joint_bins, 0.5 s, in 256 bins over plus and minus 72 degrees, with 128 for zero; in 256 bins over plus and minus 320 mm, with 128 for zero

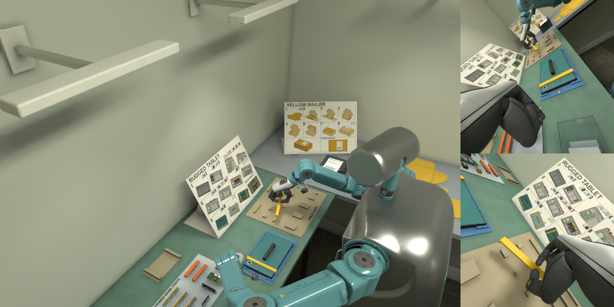R joints 31 36 -21 112 37 -80 12, 512 -235 57, 0 -1 -100, 94 34 -1, 3, tips 18 34 106, 18 58 108, 6 45 62. L joints 101 63 -114 109 102 -35 -30, 458 224 71, 0 0 -100, -42 91 0, 0, tips 21 -44 80, 17 -48 125, 6 -44 75. Torso joints 292. Base. Camera 17 927 1145, 46 -70 -55, -84 -54 -2

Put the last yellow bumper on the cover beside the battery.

142 120 109 121 158 129 82 0 128 128 128 128 128 128 128 128 128 128 128 128 128 128 128 128 0 128 128 128 128 128 128 128 128 128 128 128 128 128
